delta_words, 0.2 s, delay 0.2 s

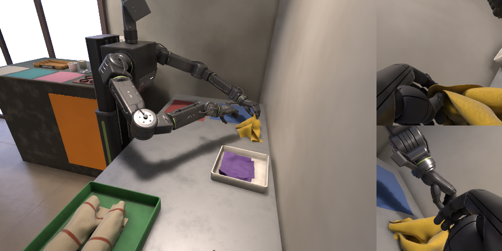R 223 476 963, 42 86 27, 72 -50 47, 39, tips 13 14 104, 18 65 105, 3 66 105, -11 66 102, -23 68 92. L 370 495 1014, 31 77 -56, -38 64 67, 0, tips 18 -56 95, 18 -65 106, 4 -36 103, -11 -38 102, -23 -40 91. Base. Camera 1383, 1 48 88, 100 -3 0

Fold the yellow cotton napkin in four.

R right 0 close 1t500500500i500500500m500500500l500500500 L up 15 away 7 tipaway 4 tipleft 2t498496497i500506499m500502499r500499500l500500500 B500500500
